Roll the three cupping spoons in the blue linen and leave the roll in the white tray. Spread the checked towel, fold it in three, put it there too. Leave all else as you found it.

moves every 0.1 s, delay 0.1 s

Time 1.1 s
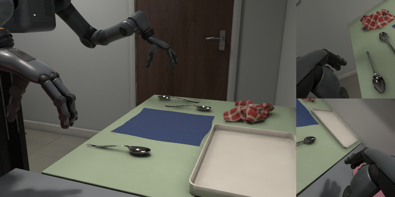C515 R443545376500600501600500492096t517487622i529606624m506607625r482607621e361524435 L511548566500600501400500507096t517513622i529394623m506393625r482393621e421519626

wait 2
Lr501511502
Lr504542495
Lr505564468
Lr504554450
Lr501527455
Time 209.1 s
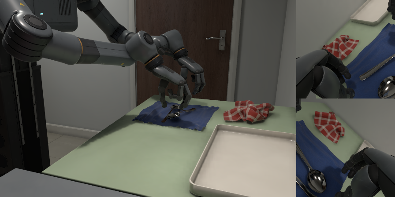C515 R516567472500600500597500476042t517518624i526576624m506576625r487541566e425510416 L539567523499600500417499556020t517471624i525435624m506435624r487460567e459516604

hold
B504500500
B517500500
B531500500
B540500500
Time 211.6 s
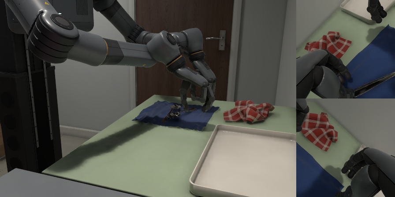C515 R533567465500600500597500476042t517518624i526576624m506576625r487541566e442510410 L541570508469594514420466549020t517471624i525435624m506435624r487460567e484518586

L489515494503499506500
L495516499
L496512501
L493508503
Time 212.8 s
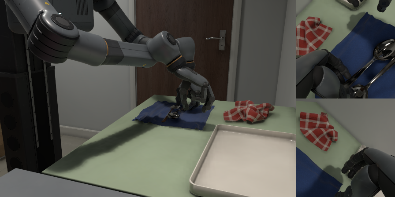C515 R533567465500600500597500476042t517518624i526576624m506576625r487541566e442510410 L529578510461591517422458546020t517471624i525435624m506435624r487460567e479520589

L500500500
hold
L500499500
R500501500 L503495499
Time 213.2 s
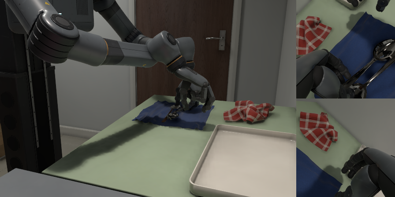C515 R533567465500600500597500476042t517518624i526576624m506576625r487541566e442510410 L529578510461590517422458546020t517471624i525435624m506435624r487460567e479520589

R500503499 L508489497
R500504499 L512478497499500498500
R500503499 L516471499498501496500
R500502499 L521479504496502492500
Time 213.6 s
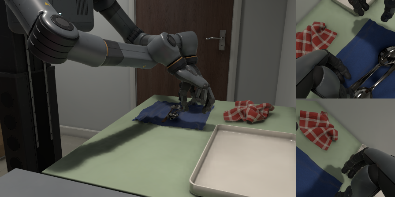C515 R533568465500600500597500475042t517518624i526576624m506576625r487541566e442510410 L534570509464592516421461547020t517471624i525435624m506435624r487460567e482518588

L526490508494502488500
L527498511494502486500
R500499501 L527501512493502485500
L527501511493502486500
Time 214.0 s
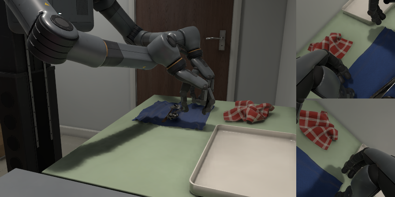C515 R533568465500600500597500475042t517518624i526576624m506576625r487541566e442510410 L547568513483598508417482553020t517471624i525435624m506435624r487460567e479517593

L524501510494502487500
L518501508495502489500
L512501505497501493500
L506501503499500496500
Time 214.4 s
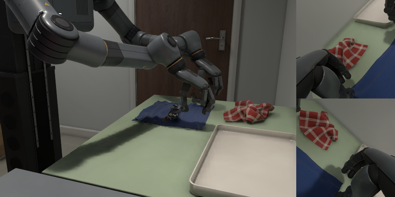C515 R533568465500600500597500476042t517518624i526576624m506576625r487541566e442510410 L555568516498600501417498556020t517471624i525435624m506435624r487460567e476517596

hold
L500500500
hold
R499501500t500498500i500501500m500502500 L499501500t500503500i500497500m500497500
R497508502500499500500 L495507502t500508500i501492500m500492500
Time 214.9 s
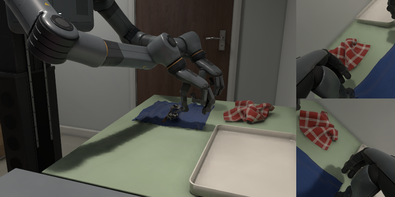C515 R533568465500600500597500476042t517518624i526576624m506576625r487541566e442510410 L556568516500600500417500556020t517471624i525435624m506435624r487460567e476517596

R495516504500498501500 L490515505499499501500t500512500i501488500m500488500
R494522506500497501500 L487520508499498501500
R494523505 L487521508500498500500
R496517503500499500500 L490518505500498500500
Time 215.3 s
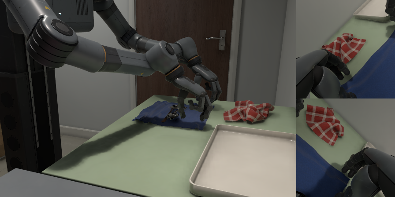C515 R531577467499600500598501479045t517516624i526577624m506578625r487541566e440513412 L551576519499600500416500554043t517483624i526423625m506423624r487460567e470519598

R498511501 L495512502
R500508500 L499509501
R500506500 L500507500
R500503500
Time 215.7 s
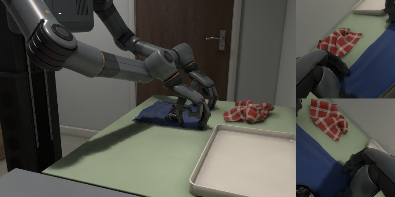C515 R531581467499600500598501479045t517516624i526577624m506578625r487541566e440515413 L550581519499600500415500553044t516483624i526423625m506423624r487460567e468521597

R500501500
hold
Ri500501500
L500501500
hold
R500502500 L500502500
R500503500 L500504500
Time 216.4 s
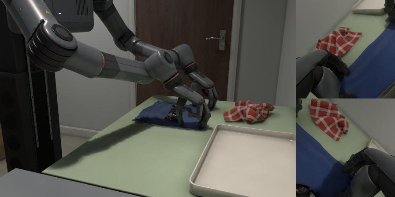C515 R531581467499600500598501479046t516516624i526578624m506578624r487541566e440515413 L550581519499600500415500553044t516483624i526423625m506423624r487460567e468521597

R500504500 L500505500
R500505500i500500501
hold
Rt501500500 L500506501t501501500m500499501
